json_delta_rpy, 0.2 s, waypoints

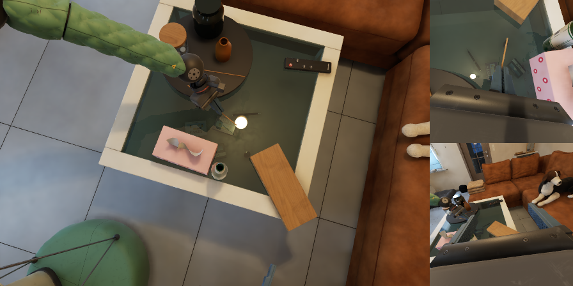R 785 -189 863, 78 59 -19, 61 -79 8, 110. L 873 316 551, 21 -55 -81, -93 -36 0, 2. Camera 717 62 1481, 9 16 -98, 88 -48 0

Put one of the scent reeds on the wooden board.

{"right": {"position": {"x": 0.2, "y": 0.3, "z": 0.8}, "rotation": {"roll": 0.0, "pitch": -0.1, "yaw": 0.0}}, "left": {"position": {"x": 10.4, "y": -56.1, "z": 0.0}, "rotation": {"roll": 0.3, "pitch": 0.0, "yaw": -3.6}, "grip": 0.00}}
